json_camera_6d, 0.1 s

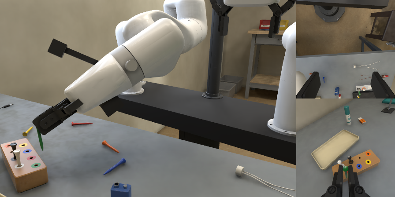R -171 36 451, -79 58 -16, -27 -10 96, 10. L 203 -140 527, 0 95 30, 82 18 -55, 89. Camera 273, 0 -95 -31
{"right": {"position": [-0.171, 0.036, 0.451], "rotation": [-0.543, -0.806, -0.235, -0.270, -0.098, 0.958], "gripper": 0.010}, "left": {"position": [0.203, -0.140, 0.527], "rotation": [0.574, -0.247, 0.781, 0.819, 0.176, -0.547], "gripper": 0.089}}

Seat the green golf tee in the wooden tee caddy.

{"right": {"position": [-0.170, 0.042, 0.432], "rotation": [-0.448, -0.804, -0.391, -0.362, -0.236, 0.902], "gripper": 0.000}, "left": {"position": [0.203, -0.140, 0.527], "rotation": [0.575, -0.247, 0.780, 0.818, 0.177, -0.547], "gripper": 0.089}}
